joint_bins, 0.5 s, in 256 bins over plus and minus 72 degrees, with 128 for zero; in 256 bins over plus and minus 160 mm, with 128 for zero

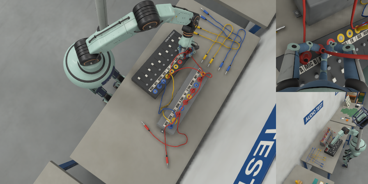R joints -53 46 82 -43 68 -136, 415 347 916, 31 -49 -81, -84 -54 0, 8, tips 0 -15 132, 9 8 131, -2 9 131. Torso joints 277. Base. Camera 433 -218 2143, -11 17 -98, 84 54 0

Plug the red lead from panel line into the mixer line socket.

126 124 128 130 131 127 57 128 103 141 154 143 147 99 145 148 128 128 128 128
